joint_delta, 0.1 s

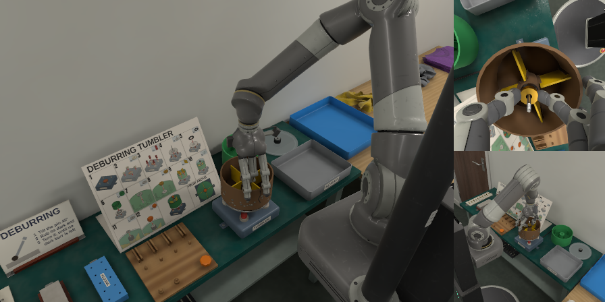R joints 35 38 55 123 -61 50 -128, 490 88 996, 0 0 -100, -97 23 0, 24, tips 0 -25 175, 30 95 176, 0 22 177, -30 95 176. Torso joints 867. Base. Camera -245 574 1812, 67 -38 -64, -49 -87 -1

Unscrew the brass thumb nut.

R493495492500509495546503t500498500i500500500m500502500r500500500 B500500500
